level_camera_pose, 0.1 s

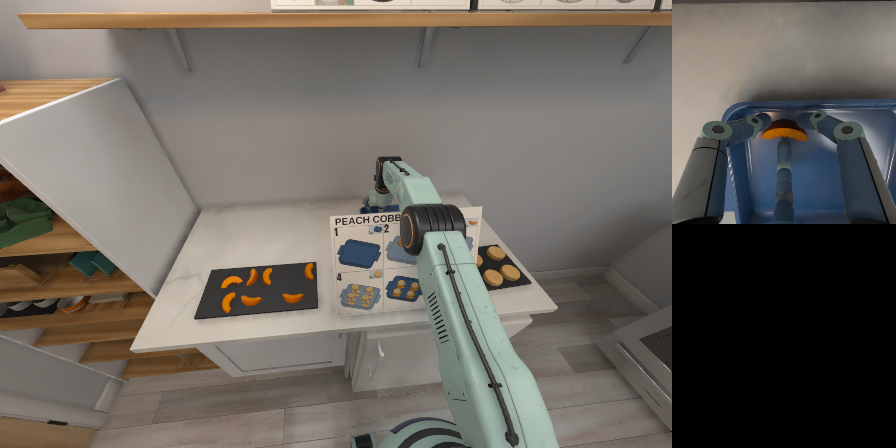R 168 622 722, -2 97 23, 90 12 -41, 35, tips 0 -25 147, 22 13 146, -22 13 147. Base. Camera 656, 0 69 72, 100 0 0
R542655430498597523590512459035t500500500i500500500m500500500 B500500500

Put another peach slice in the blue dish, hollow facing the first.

R538648431497596529591514462040t500497500i503502500m498501500
